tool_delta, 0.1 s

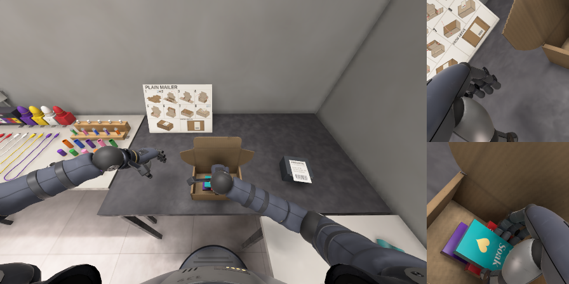R 11 619 312, 0 100 0, 0 0 100, 51, tips 15 13 124, 21 78 125, 5 78 125, -12 78 122, -27 74 109. L -244 530 328, 0 100 0, -41 0 -91, 70, tips 15 -4 124, 21 -89 126, 4 -89 125, -12 -90 122, -28 -92 108. Base. Head 0 48. Camera 673, 0 74 67, 100 0 0

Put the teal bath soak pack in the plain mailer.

R500500500500500500498t500500500l500500500 L500500500500500500501t500500500i500500500m500501500r500500500l500500500 B500500500
